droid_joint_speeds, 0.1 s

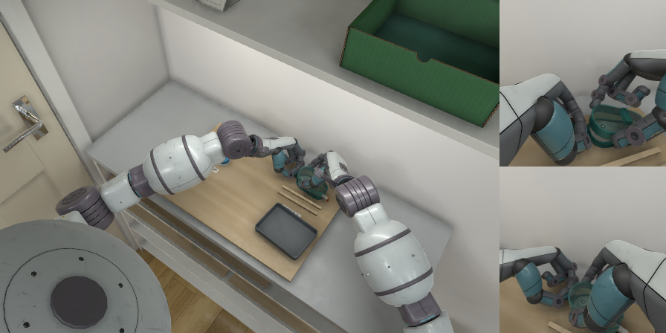R joints 67 55 -30 114 52 -58 67, 776 -237 59, 17 58 -80, 97 -24 3, 32, tips 22 22 153, 22 93 154, 9 56 78. L joints 92 18 -61 87 63 -54 45, 801 -203 23, -23 -56 -79, -92 40 -2, 0, tips 27 -51 131, 28 -65 134, 9 -55 79. Torso joints 316. Base. Camera 87 -212 1008, 58 13 -81, 22 -97 0

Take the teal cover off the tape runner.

[0.14, 0.21, 0.12, 0.03, 0.31, -0.17, -0.14, 0.85, 0.000, 0.000, 0.000, 0.000, 0.000, 0.000, 0.000, 0.000, 0.000, 0.21, -0.03, 0.05, 0.13, 0.07, -0.30, 0.09, 1.00, -0.011, 0.139, 0.041, -0.020, -0.161, 0.041, 0.000, 0.000, 0.040, 0.000, 0.000, 0.000, 0.00]
